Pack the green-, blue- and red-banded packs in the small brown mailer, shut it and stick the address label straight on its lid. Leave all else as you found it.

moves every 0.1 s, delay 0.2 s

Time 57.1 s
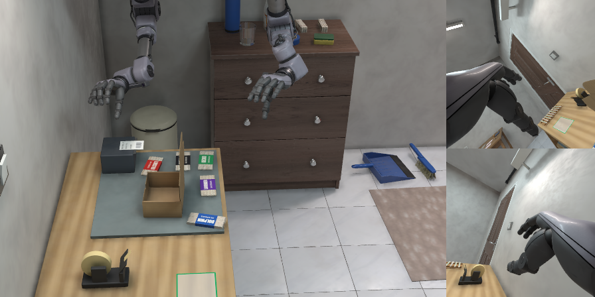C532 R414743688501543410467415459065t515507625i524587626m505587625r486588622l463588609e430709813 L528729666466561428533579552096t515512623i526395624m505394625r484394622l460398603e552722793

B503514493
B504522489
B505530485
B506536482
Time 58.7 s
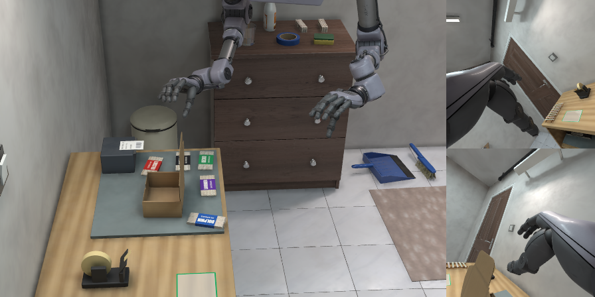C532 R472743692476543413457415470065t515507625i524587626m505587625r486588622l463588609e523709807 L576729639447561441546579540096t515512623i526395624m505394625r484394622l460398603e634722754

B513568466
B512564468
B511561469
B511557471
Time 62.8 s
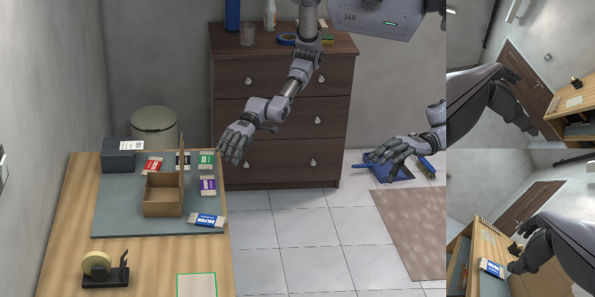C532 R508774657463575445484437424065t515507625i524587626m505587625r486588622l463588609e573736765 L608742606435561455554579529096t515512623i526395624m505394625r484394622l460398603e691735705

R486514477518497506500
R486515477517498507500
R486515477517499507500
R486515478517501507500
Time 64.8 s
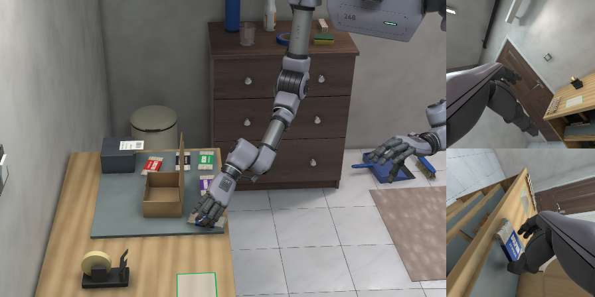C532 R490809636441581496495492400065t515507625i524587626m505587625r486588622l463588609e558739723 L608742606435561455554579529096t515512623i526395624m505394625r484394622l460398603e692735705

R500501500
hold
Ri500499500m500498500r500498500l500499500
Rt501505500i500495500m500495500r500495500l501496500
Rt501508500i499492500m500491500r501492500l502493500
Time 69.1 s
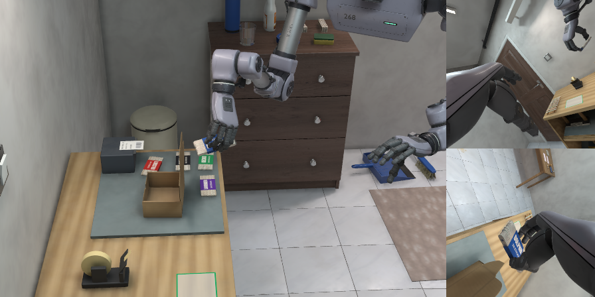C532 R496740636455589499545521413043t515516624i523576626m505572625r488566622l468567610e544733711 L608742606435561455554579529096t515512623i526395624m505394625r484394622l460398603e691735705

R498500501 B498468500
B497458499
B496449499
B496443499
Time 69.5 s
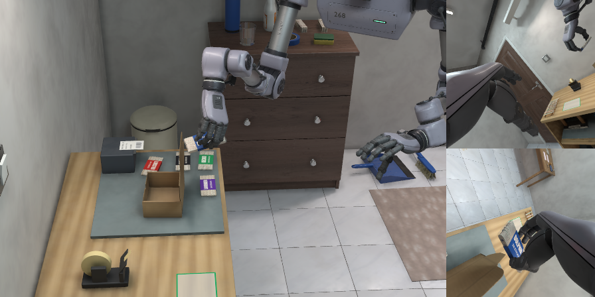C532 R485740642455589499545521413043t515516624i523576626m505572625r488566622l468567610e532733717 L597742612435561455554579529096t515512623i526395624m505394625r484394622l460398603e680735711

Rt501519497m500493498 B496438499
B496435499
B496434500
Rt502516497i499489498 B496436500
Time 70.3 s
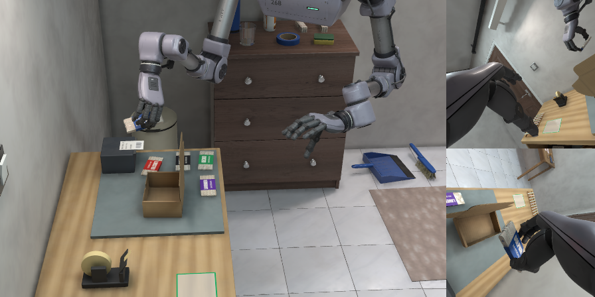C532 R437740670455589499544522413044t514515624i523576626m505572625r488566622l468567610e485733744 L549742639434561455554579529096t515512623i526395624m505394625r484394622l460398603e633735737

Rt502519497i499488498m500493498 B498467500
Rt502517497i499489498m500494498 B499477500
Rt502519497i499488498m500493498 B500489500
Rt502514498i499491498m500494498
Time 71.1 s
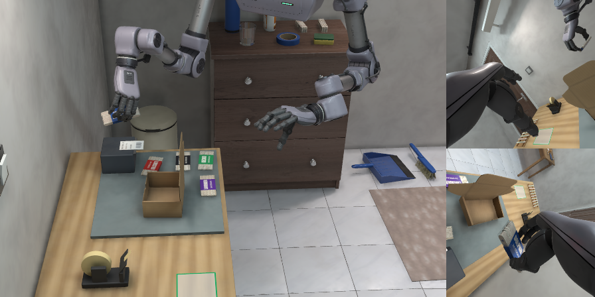C532 R423740677455589499544522413044t514515624i523576626m505572625r488566622l468567610e472733752 L536742647434561455554579528096t515512623i526395624m505394625r484394622l460398603e619735745

Rt502520497i499488498
hold
hold
R506511496498493499500
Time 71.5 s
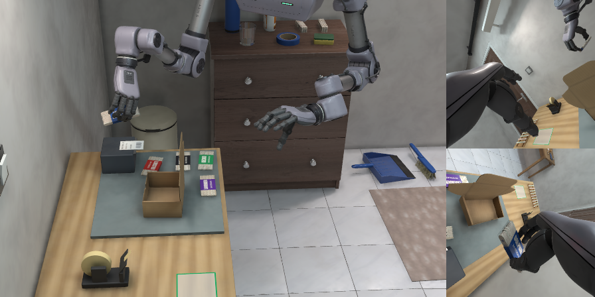C532 R423740678455589499544522413043t514516624i523576626m505572625r488566622l468567610e472733752 L535742647434561455554579528096t515512623i526395624m505394625r484394622l460398603e619735745

R513523492496486498500t503513498i499491499m500494498
R516528491495483497500t503514498i499490499
R515526491494483497500t503517498m500493498
R514527491494482498500t502519497i499488498
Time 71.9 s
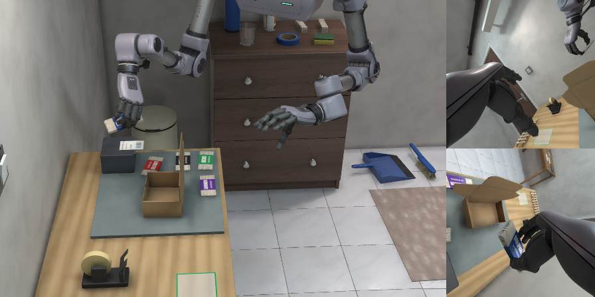C532 R427747675457590490556518419044t514515624i523576626m505572625r488566622l468567610e472734754 L535742647434561455554579528096t515512623i526395624m505394625r484394622l460398603e619735745

R515527491494483498500t502520497
R515527491494483497500i499487498
R515527492495483497500
R514527493495484498500
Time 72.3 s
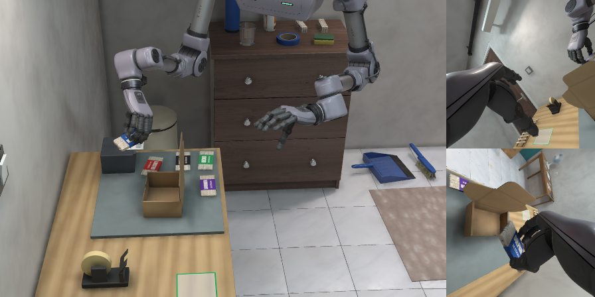C532 R434759670466590472576509435043t514516624i523576626m505572625r488566622l468567610e473736760 L535742647434561455554579528096t515512623i526395624m505394625r484394622l460398603e619735745

R515527492494483497500
R515527492494483497500m500492497
R514527491493483497500
R515528492493483497500
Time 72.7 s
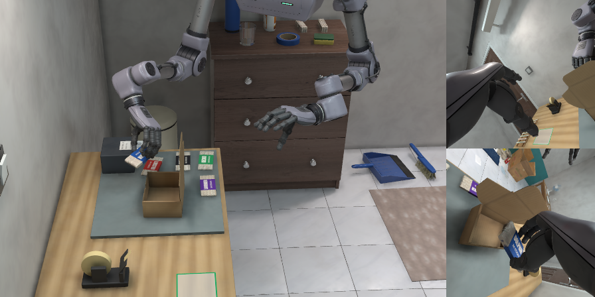C532 R442772666480587456591500459043t514516624i523576626m505572625r488566622l468567610e472736760 L535742647434561455554579528096t515512623i526395624m505394625r484394622l460398603e619735745

R515527492494484497500
R516527492493484497500
R514525493494485498500
R509516496496490499500
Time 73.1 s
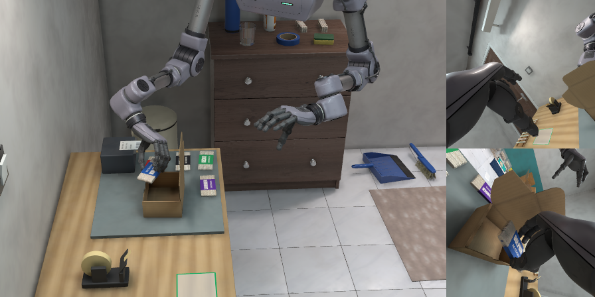C532 R449784662496583444598493483043t514516624i523576626m505572625r488566622l468567610e470734756 L535742647434561455554579528096t515512623i526395624m505394625r484394622l460398603e619735745

R503505498
Rt502516497i499489498
Rt502514498i499491498m500493497
R500503500
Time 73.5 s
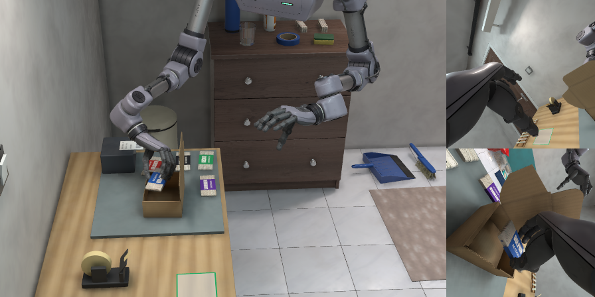C532 R452788661502581441599491492043t514515624i523576626m505572625r488566622l468567610e470733753 L535742647434561455554579528096t515512623i526395624m505394625r484394622l460398603e619735745

R502516500m500494498
R504529500500499500500t502517498
R505535500t502519497i499490499m500493498
R504534500500499500500t502520497i499489499
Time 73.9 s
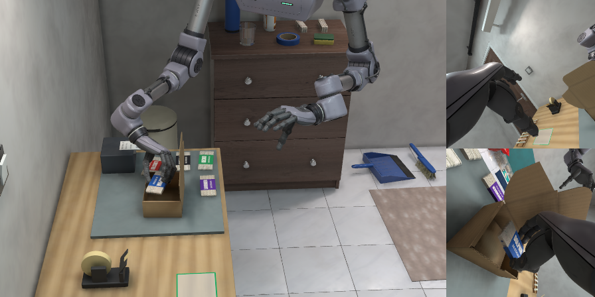C532 R453795661503581441599491492044t514515624i523576625m505571625r488566622l468567610e470732751 L535742647434561455554579528096t515512623i526395624m505394625r484394622l460398603e619735745

R503528501i499488498
R502521500
R500511500m500492497
Rt503517497i499490498
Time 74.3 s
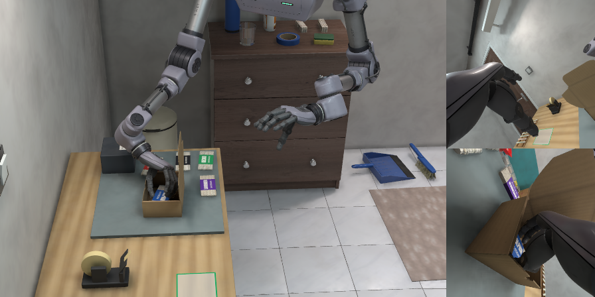C532 R454807661503581441599491493043t513515624i523576626m505572625r488566622l468567610e468729744 L535742647434561455554579528096t515512623i526395624m505394625r484394622l460398603e619735745

Rt503515498i499491499m500493498
Rt503514498
R500500500m500494498
hold
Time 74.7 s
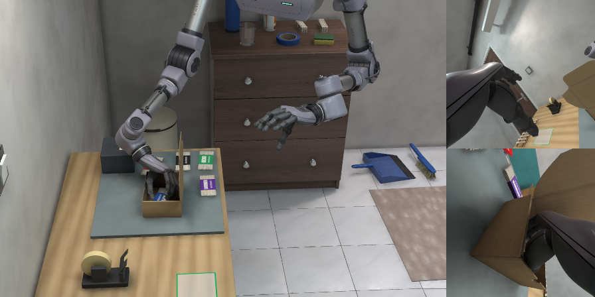C532 R454808661503581441599491493044t514515624i523576626m505571625r488566622l468567610e468729744 L535742647434561455554579528096t515512623i526395624m505394625r484394622l460398603e619735745

Rt501507499i500495499m500497499
Rt499500500i500500499m500501500
R500499500t500499500i500501500r500501500l500501500
hold
Rt500499500i500501500m500502500r500502500l500502500
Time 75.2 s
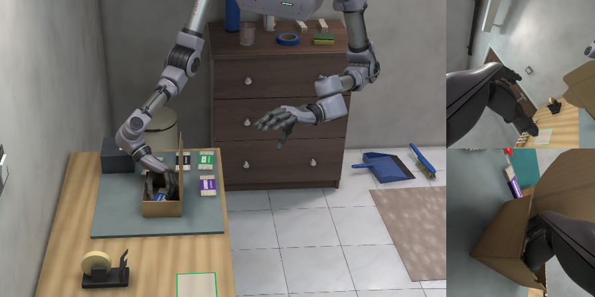C532 R454808661503581441599491493046t514514624i523577625m505572625r487566622l468568610e468729744 L535742647434561455554579528096t515512623i526395624m505394625r484394622l460398603e619735745

Rt500499500i500501500r500502500l500502500
Rt500495500i500505500m500506500r499506500l499505500
Rm500508500r499510500l498509500
Rt501498500i500503500r499511500l498511500
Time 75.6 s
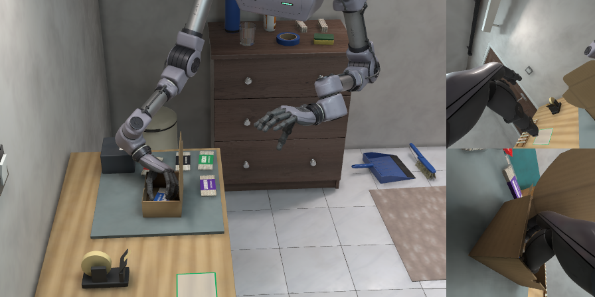C532 R454808661503581441599491493050t514512624i523579626m505575625r487569622l467570610e468729744 L535742647434561455554579528096t515512623i526395624m505394625r484394622l460398603e619735745

R501500499m500504500r499509500l498509500
Rm500503500
Rt501501500
Ri500499500
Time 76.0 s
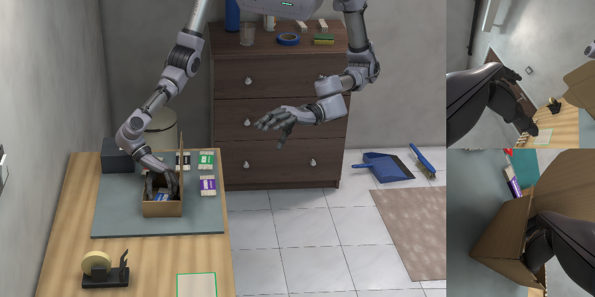C532 R454808660503581441599491493056t515510624i524582626m505581625r486581622l465582610e468729744 L535742647434561455554579528096t515512623i526395624m505394625r484394622l460398603e619735745

Rm500502500
R500496500
R498479500
R496462500
R492456501
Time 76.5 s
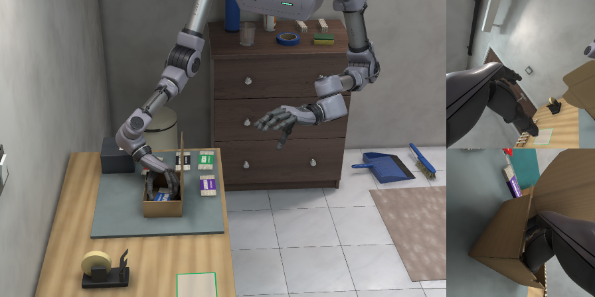C532 R454807660503581441599491493056t515511625i524582626m505582625r486582622l465582610e468729744 L535742647434561455554579528096t515512623i526395624m505394625r484394622l460398603e619735745

R487458502500501500500t499501500m500499500
R479467510498503500500
R476481522496506500500
R485494538495509500500
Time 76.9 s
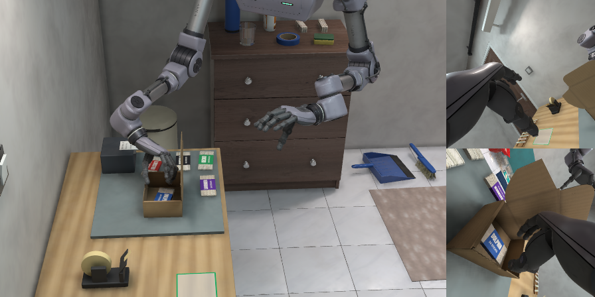C532 R451789661502581441599492493056t515511625i524582626m505583625r486582622l465582610e469732752 L535742647434561455554579528096t515512623i526395624m505394625r484394622l460398603e619735745

R498503549495511499500
R508508555495511499500
R511510554495510500500
R511511553495509500500
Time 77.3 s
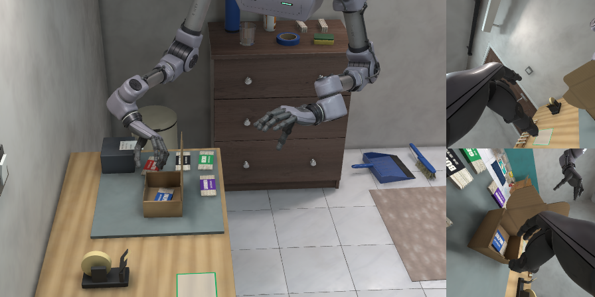C532 R444785678494577436597490479055t515512625i524582626m505582625r486582622l465582610e466736782 L535742647434561455554579528096t515512623i526395624m505394625r484394622l460398603e619735745

R509511552496509500500
R506511554497510500500
R504510553497510501500
R501509553498510502500
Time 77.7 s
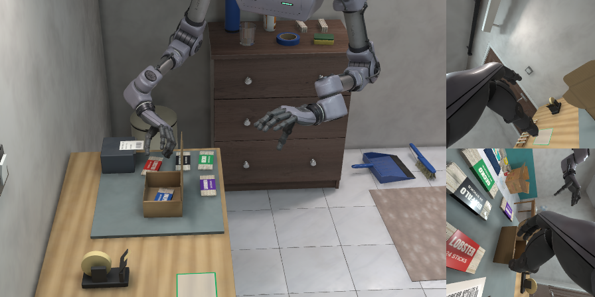C532 R448790701484573434593489466055t515512625i524582626m505582625r486582622l465582610e468730810 L535742647434561455554579528096t515512623i526395624m505394625r484394622l460398603e619735745

R499508550499509502500
R498505530499506501500
hold
R500500499500500500500
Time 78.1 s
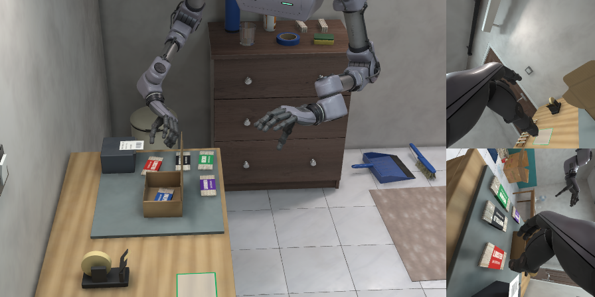C532 R448793723473571435588490453055t515512625i524582626m505582625r486582622l465582610e466719829 L535742647434561455554579528096t515512623i526395624m505394625r484394622l460398603e619735745

hold
R499502498t500498500i500502500m500502500r500502500l500502500
R494513488t500495500i501505500m500505500r499506500l499505500
R490525478m500505500
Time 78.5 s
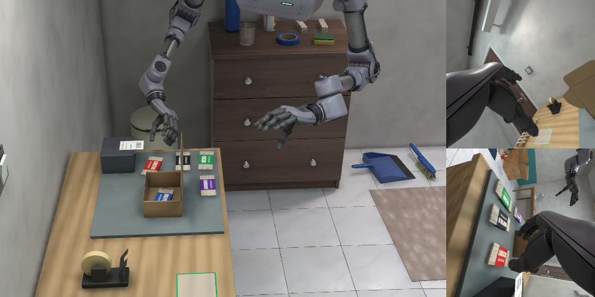C532 R448793723473571435587490452055t515512625i524582626m505582625r486582622l465582610e466719829 L535742647434561455554579528096t515512623i526395624m505394625r484394622l460398603e619735745

R489527475t500496500
R490524478l500501500
R491520482
R493517485
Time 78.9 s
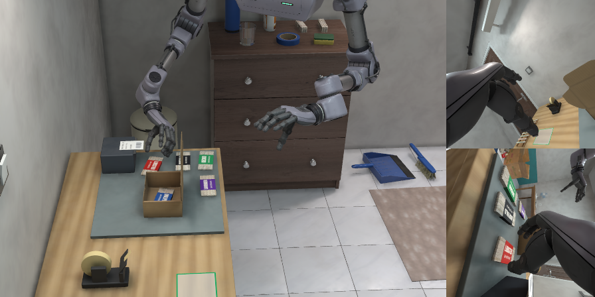C532 R444803714473571435587490453065t514507625i524586626m505587625r486587622l464587610e469729814 L535742647435561455554579528096t515512623i526395624m505394625r484394622l460398603e619735745

R496510491
R499503498
R500501501t501500500
hold
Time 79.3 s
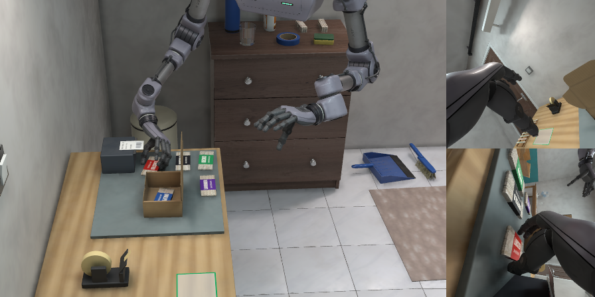C532 R441809709473571435587490453065t514507625i524586626m505587625r486588622l463587610e469732808 L535742647434561455554579528096t515512623i526395624m505394625r484394622l460398603e619735745

Rt502501500m500498500r500498500l500499500
Rt501505500i500497500m500495500r500495500l501496500
Rt501508500i499493499m500491500r501492500l501493500
Rt501511500i499490499m500490500r501490500l501493499
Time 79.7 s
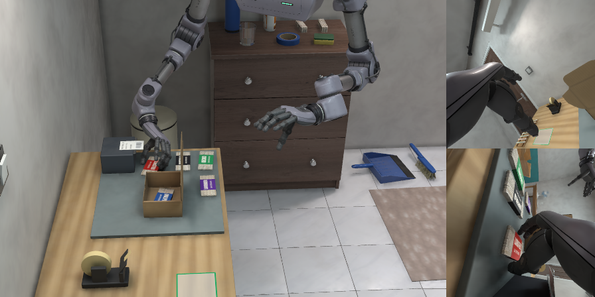C532 R441809709472571435587490452064t514507624i524586626m505585625r486586622l464584611e469732808 L535742647434561455554579528096t515512623i526395624m505394625r484394622l460398603e619735745

Rt501511500i499490500m500489500r501489500
Rt501511500i499490500m500489500r501489500l501495499
Rt501498500i500501500m500495500r500495500l501494500
Rt501500500i500499500m500501500r500497500l501496500
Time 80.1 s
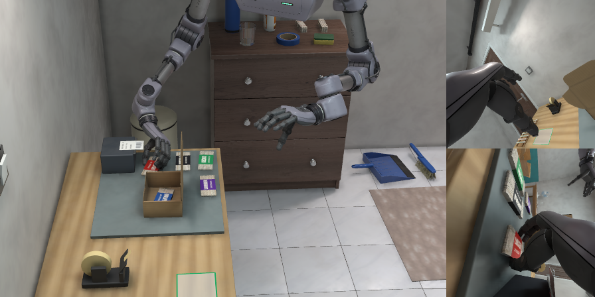C532 R441809709473571435587490452044t514516625i523578626m505572625r487573622l466576610e469732808 L535742647434561455554579528096t515512623i526395624m505394625r484394622l460398603e619735745

Rt501507499i500495499m500501500r500499500l501496500
Rt502515498i499491499m500498499
Rt502520496i499488498m500496498
Rt502517497
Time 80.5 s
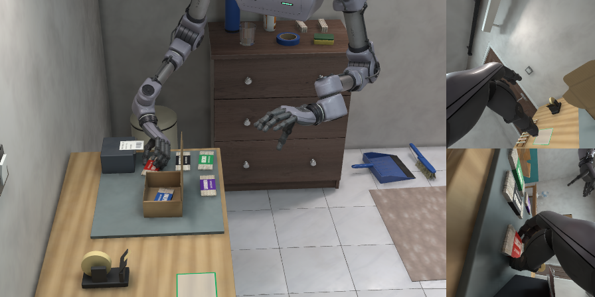C532 R441809709473571435587490452043t514517624i523579625m505571625r487570622l467571610e469732808 L535742647434561455554579528096t515512623i526395624m505394625r484394622l460398603e619735745

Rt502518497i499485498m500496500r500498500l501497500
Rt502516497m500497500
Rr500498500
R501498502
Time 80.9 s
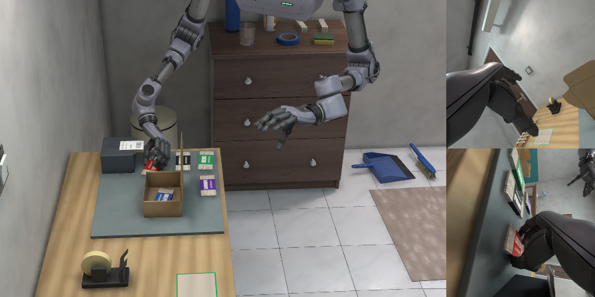C532 R441809709473571435587490452039t514519624i523579625m505567624r487569622l467569610e469732808 L535742647434561455554579528096t515512623i526395624m505394625r484394622l460398603e619735745

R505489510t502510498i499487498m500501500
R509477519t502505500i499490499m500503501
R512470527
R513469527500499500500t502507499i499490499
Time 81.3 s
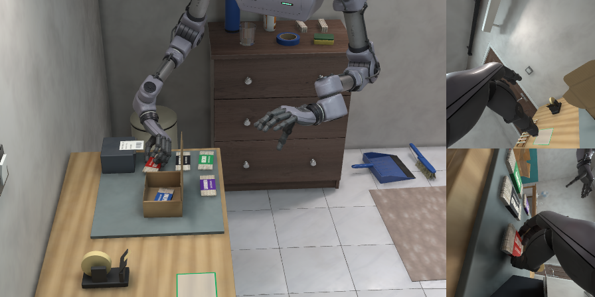C532 R443804714473571435587490452039t514519624i523579626m505567624r487567622l468568610e469729815 L535742647434561455554579528096t515512623i526395624m505394625r484394622l460398603e619735745

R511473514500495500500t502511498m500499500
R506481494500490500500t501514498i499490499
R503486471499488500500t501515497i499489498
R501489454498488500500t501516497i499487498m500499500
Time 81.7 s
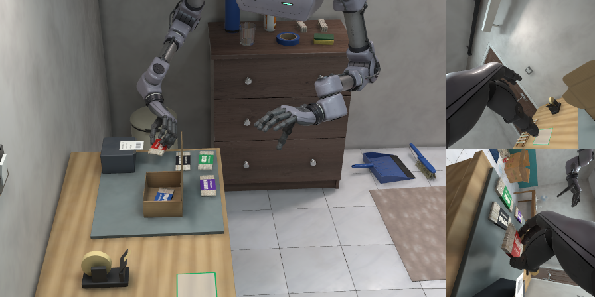C532 R448793719477571434591491459040t515518624i523578626m505567624r487567622l468568610e465722825 L535742647434561455554579528096t515512623i526395624m505394625r484394622l460398603e619735745

R501492447498490499500t502517497i499486498m500498500
R500493446499491499500
R501494447500491500500t503518497i499483497m500498499r500498500l500499500
R501496446500491500500t503517497
